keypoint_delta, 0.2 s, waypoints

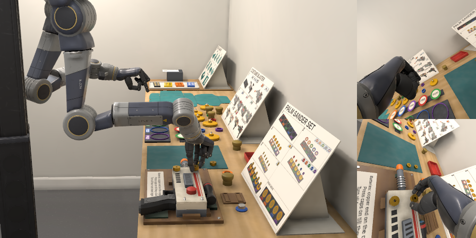R 61 549 1390, 0 100 0, 51 0 86, 23, tips 15 27 125, 24 65 125, 6 65 125, -10 43 56, -22 42 51. L -128 394 1844, 64 76 4, -76 64 -4, 0, tips 21 -44 80, 17 -48 124, 6 -44 74, -10 -40 66, -22 -39 59. Base. Camera 614, 0 27 96, 100 -1 0

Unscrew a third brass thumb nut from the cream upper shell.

R499500501481501507520501490t500497500i500504500m500504500r500498503l500499504 L500500500t500500501i500500500m500500500r500500500l500500500 B500500500
